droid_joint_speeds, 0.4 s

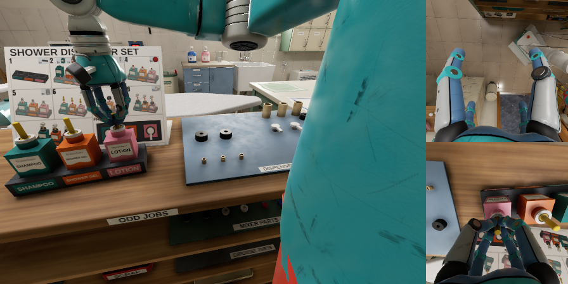R joints 59 50 -51 94 75 -98 50, 491 -256 133, 0 0 -100, 100 1 0, 6, tips 0 -9 123, 11 0 124, 0 11 123, -9 0 124. L joints 80 67 -51 103 -78 108 -34, 436 285 323, 0 0 -100, 0 -100 0, 126, tips 0 73 123, 73 0 123, 0 -73 123, -73 0 123. Torso joints 543. Base. Head -58 31. Camera 124 -76 280, 45 -73 -52, -85 -53 0

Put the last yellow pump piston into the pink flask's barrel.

[0.01, 0.01, 0.01, 0.01, 0.01, -0.01, 0.01, 0.88, 0.000, -0.017, 0.003, 0.021, 0.000, 0.004, 0.000, 0.019, 0.004, -0.019, 0.000, 0.004, 0.00, 0.00, 0.00, 0.00, 0.00, 0.00, 0.00, 0.00, 0.000, 0.000, 0.000, 0.000, 0.000, 0.000, 0.000, 0.000, 0.000, 0.000, 0.000, 0.000, 0.000, 0.000, 0.000, 0.000, 0.00, 0.00]
